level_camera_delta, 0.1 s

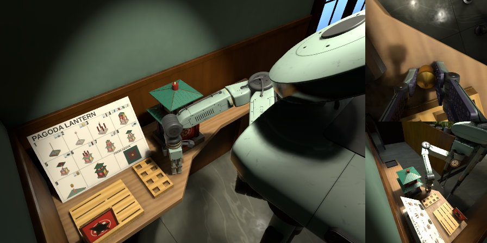R -61 863 689, 1 100 0, 24 0 -97, 28. Base. Camera 889, -2 66 75, 100 4 0

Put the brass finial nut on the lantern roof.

R500493498500500500489 B500500500
